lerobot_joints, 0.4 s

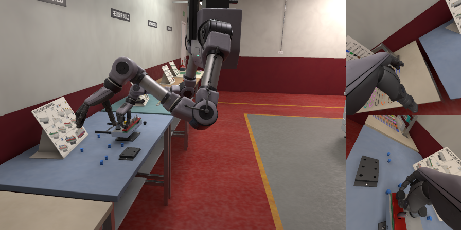R joints 0 23 97 47 -68 -41, 453 -334 122, -1 -1 -100, 75 66 -1, 8, tips 12 31 123, 22 64 125, 5 44 70, -11 40 63, -27 38 56. L joints 10 30 120 26 -90 14, 498 375 335, 0 0 -100, -100 0 0, 96, tips 15 12 123, 26 -105 124, 5 -106 125, -16 -106 122, -40 -102 103. Torso joints 689. Base. Camera 327 1387 615, -10 -97 -24, -100 10 1
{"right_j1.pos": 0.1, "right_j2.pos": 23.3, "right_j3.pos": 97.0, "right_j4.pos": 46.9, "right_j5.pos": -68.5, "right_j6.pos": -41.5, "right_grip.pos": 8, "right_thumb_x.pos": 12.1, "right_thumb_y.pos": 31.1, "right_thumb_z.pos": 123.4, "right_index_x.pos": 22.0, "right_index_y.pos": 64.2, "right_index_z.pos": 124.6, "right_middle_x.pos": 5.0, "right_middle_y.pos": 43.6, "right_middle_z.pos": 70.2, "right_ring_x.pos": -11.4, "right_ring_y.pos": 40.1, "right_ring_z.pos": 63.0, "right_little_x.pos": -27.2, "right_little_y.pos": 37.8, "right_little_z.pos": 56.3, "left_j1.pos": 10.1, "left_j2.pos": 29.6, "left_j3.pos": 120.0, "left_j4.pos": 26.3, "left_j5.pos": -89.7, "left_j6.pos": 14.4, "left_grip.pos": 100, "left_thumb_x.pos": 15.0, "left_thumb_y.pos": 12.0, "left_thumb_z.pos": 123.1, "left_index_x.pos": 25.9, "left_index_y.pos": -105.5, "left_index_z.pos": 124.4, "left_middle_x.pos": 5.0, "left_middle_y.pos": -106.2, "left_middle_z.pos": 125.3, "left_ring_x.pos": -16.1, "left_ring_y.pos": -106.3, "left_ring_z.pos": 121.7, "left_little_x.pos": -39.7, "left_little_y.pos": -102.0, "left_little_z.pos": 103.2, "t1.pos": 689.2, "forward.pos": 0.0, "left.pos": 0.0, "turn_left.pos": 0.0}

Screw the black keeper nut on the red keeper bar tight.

{"right_j1.pos": -5.9, "right_j2.pos": 7.5, "right_j3.pos": 101.1, "right_j4.pos": -3.0, "right_j5.pos": -59.8, "right_j6.pos": 17.5, "right_grip.pos": 0, "right_thumb_x.pos": 16.9, "right_thumb_y.pos": 48.8, "right_thumb_z.pos": 117.3, "right_index_x.pos": 20.0, "right_index_y.pos": 45.4, "right_index_z.pos": 117.8, "right_middle_x.pos": 5.0, "right_middle_y.pos": 43.5, "right_middle_z.pos": 66.2, "right_ring_x.pos": -11.4, "right_ring_y.pos": 40.1, "right_ring_z.pos": 58.8, "right_little_x.pos": -27.2, "right_little_y.pos": 38.8, "right_little_z.pos": 53.2, "left_j1.pos": 10.1, "left_j2.pos": 29.4, "left_j3.pos": 120.0, "left_j4.pos": 26.0, "left_j5.pos": -89.8, "left_j6.pos": 14.2, "left_grip.pos": 100, "left_thumb_x.pos": 15.0, "left_thumb_y.pos": 11.9, "left_thumb_z.pos": 123.1, "left_index_x.pos": 25.9, "left_index_y.pos": -105.4, "left_index_z.pos": 124.4, "left_middle_x.pos": 5.0, "left_middle_y.pos": -106.2, "left_middle_z.pos": 125.3, "left_ring_x.pos": -16.1, "left_ring_y.pos": -106.3, "left_ring_z.pos": 121.7, "left_little_x.pos": -39.7, "left_little_y.pos": -102.0, "left_little_z.pos": 103.2, "t1.pos": 689.2, "forward.pos": 0.0, "left.pos": -0.2, "turn_left.pos": 0.0}
